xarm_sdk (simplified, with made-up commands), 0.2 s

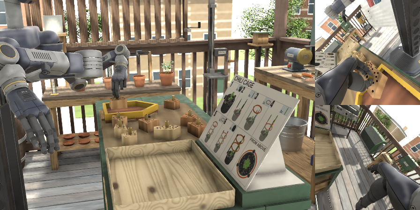R 322 -573 249, 3 -3 -100, 78 -63 5, 96, tips 15 -12 123, 21 106 124, 4 106 125, -13 107 122, -28 104 102. L 362 341 147, 0 -4 -100, 5 100 -4, 8, tips 15 -36 124, 24 -59 125, 7 -59 126, -10 -43 56, -22 -42 51. Base. Camera 657 -1353 559, -5 96 -27, 100 4 -3
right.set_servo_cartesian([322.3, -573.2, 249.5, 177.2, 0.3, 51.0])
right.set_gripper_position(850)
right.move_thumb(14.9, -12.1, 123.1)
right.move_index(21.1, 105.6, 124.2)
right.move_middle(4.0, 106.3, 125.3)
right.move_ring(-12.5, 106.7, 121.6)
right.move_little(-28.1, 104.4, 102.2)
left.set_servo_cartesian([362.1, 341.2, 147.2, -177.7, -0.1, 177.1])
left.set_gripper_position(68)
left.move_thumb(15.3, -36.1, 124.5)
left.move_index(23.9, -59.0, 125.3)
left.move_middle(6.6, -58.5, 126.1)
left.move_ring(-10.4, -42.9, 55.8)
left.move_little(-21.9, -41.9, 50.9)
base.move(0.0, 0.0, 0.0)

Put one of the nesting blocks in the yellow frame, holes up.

right.set_servo_cartesian([322.6, -573.2, 249.5, 177.3, 0.3, 51.0])
left.set_servo_cartesian([353.0, 340.1, 141.7, -177.1, -0.1, 173.6])
left.set_gripper_position(0)
left.move_thumb(14.8, -47.9, 120.5)
left.move_index(22.9, -54.3, 123.8)
left.move_middle(6.2, -51.4, 123.0)
left.move_ring(-10.6, -43.2, 55.6)
left.move_little(-21.5, -41.9, 50.9)
